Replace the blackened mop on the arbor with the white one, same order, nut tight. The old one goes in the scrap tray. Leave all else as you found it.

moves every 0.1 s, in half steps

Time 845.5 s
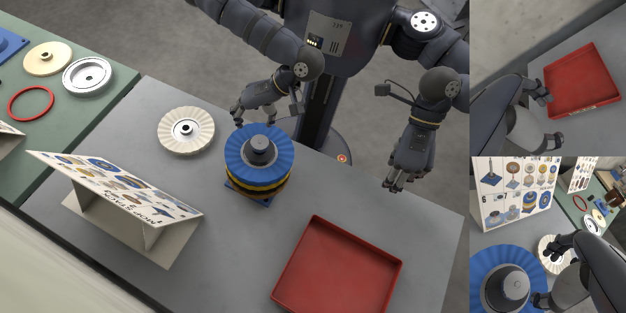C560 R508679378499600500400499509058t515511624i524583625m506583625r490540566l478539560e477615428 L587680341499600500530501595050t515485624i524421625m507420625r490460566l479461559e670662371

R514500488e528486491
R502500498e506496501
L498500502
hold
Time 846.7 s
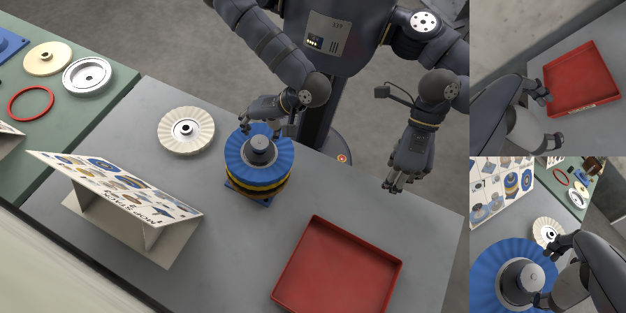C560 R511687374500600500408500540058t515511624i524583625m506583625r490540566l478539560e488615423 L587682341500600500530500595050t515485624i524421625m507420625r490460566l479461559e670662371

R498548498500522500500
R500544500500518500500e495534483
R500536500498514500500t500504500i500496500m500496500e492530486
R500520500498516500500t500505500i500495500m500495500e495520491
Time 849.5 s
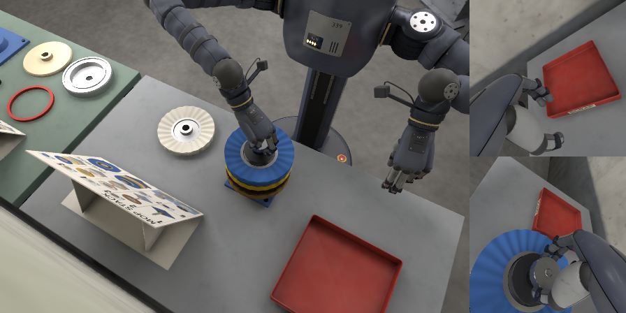C560 R511697375499600500574500433043t516518624i525574625m507576625r490542556l478541551e445636452 L587682341500600500530500595050t515485624i524421625m507420625r490460566l479461559e670662371

R497498495502424498500
R497498495502414498500e515552452
R497498495502402498500
R497498495502396498500e541534428
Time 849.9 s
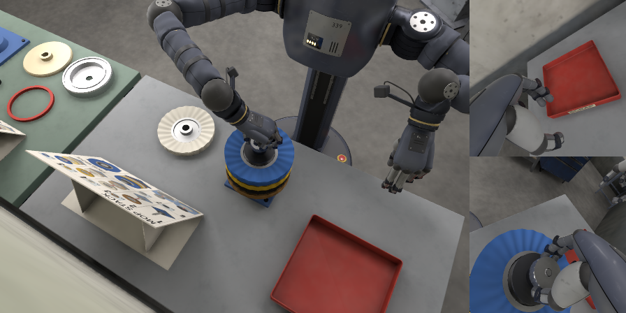C560 R511697375499600500600501496043t517518624i525575625m507576625r490542556l478541551e448648443 L587681341500600500530500595050t515485624i524421625m507420625r490460566l479461559e670662371

R499498496502392498500
R499498496502392498500e568512417
R501498496502392498500t499528492i497486497m499486496r500501499
R501498496502390500500t500511498i499495499m500494499r500501500e577494430
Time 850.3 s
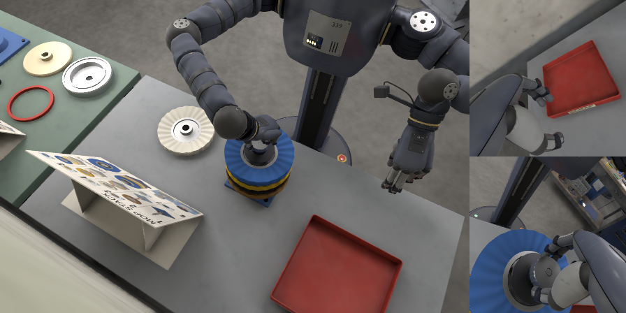C560 R511697374500600499570500571043t517518624i525575625m507577625r490543556l478541551e461651426 L587682341500600500530500595050t515485624i524421625m507420625r490460566l479461559e670662371

R501498496502396500500t500499500i500501500m500501500r500499500e576474440
R502498498502434500500t500498500i501501500m500501500r500499500
R502498500502476502500t499496500i500502500m500502500
Rt499496500i500503500m500503500
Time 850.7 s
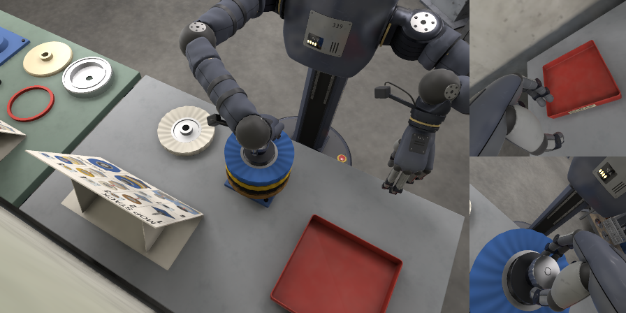C560 R511697374500600499537501593049t517515624i526578625m507579625r490542556l478541551e471648419 L587682341500600500530500595050t515485624i524421625m507420625r490460566l479461559e670662371

R498500500502500500500t499492500i499507500m500508500r500499504l501498502
R500500500t499495500i499505500m500505500l501498505
Rt499498500i499502500m500501500r500499507l500498505
R502500500500504500500t499500500e500492500
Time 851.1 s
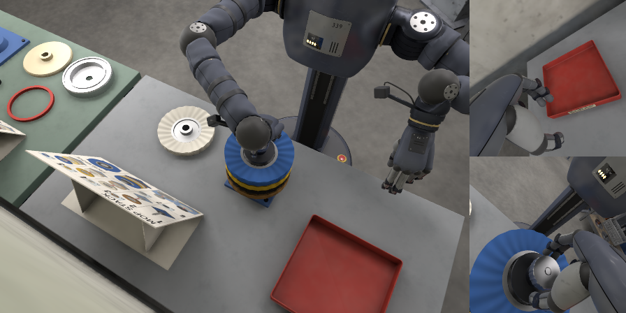C560 R511697374500600500537500593060t516509624i524584625m507585626r490540561l479539555e472648419 L587682341500600500530500595050t515485624i524421625m507420625r490460566l479461559e670662371

R500500502500542500500t499501500r500500504l500500502e477492516
R498500502500584500500r500500502l501500502
R498500502500604500500r500500502e431502559
R498500502500610500500l500500502
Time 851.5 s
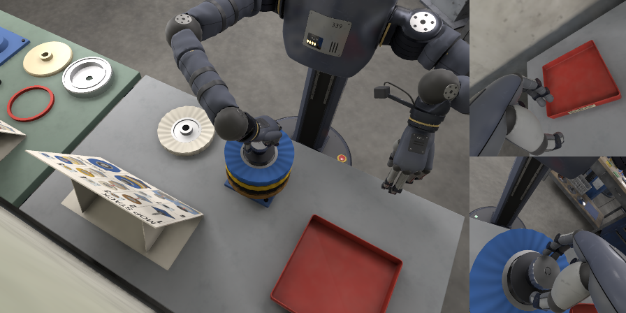C560 R511697374499600500584501554059t515510624i524584625m507584626r490540565l479539558e462647426 L587682341500600500530500595050t515485624i524421625m507420625r490460566l479461559e670662371

R500498502498610498500e429488579
R500498502498610498500
R500498502498610498500e449468582
R500498502498608498500
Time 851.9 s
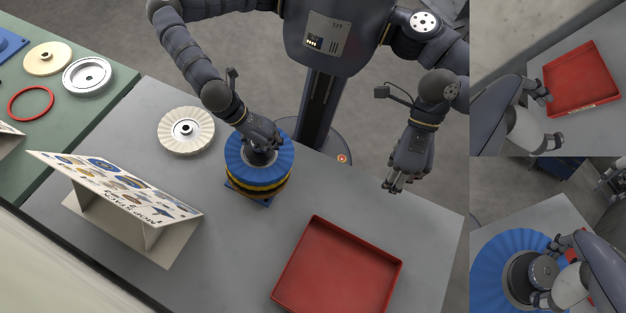C560 R511697374499600500597501474059t515510625i524584625m507584626r490540566l478539559e449643443 L587682341500600500530500595050t515485624i524421625m507420625r490460566l479461559e670662371

R502498502498596498500e484438558
R504498501498584498500e505418540
R502498500500576500500
R502498500500566500500
